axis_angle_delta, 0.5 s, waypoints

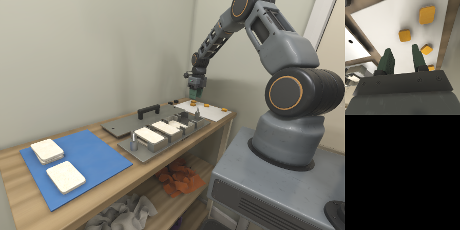R 473 -313 929, 0 0 -100, -20 -98 0, 41. Base. Camera 110 482 1164, 49 -78 -38, -83 -56 7

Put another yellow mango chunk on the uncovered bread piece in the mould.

position: 0.3 -1.1 -0.5; rotation: -0.72 -0.34 -0.60 0.3
base: 0.0 0.0 0.0
